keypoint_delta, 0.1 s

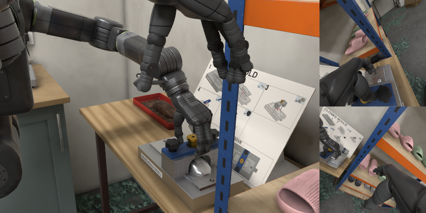R 35 118 401, 0 100 0, 92 0 40, 96, tips 15 -12 123, 21 106 124, 4 106 125, -13 107 122, -28 104 102. L 73 395 720, 0 100 0, -71 -1 70, 56, tips 4 -6 123, 23 -76 126, 7 -76 125, -10 -40 66, -22 -39 59. Base. Camera 524, 0 37 93, 100 1 0

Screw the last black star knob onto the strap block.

R500500499500500501500500501 L476500486510501488488500510t509483501m500500500r500500500l501500499 B500500499
